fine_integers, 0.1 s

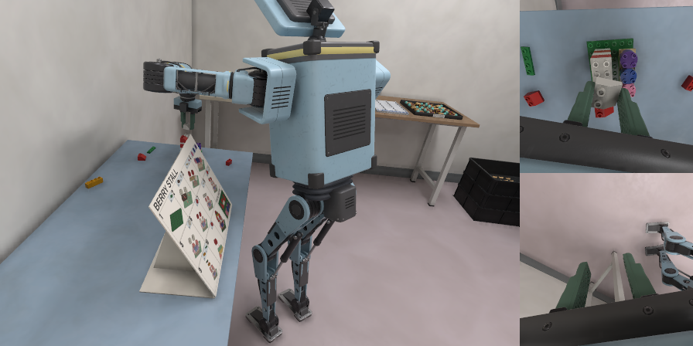R 426 -314 183, 1 0 -100, -99 -11 -1, 44. L 482 283 145, 0 0 -100, -81 -59 0, 31. Base. Camera -782 910 681, 67 -57 -47, -61 -79 9
42579,-31368,18259,-23419,20869,-107,4366,48180,28292,14517,-27955,14279,22,3064,0,0,0

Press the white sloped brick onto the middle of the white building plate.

42578,-31370,18345,-23410,20869,-122,4366,48116,28392,14302,-29047,12009,0,24,-6,6,2
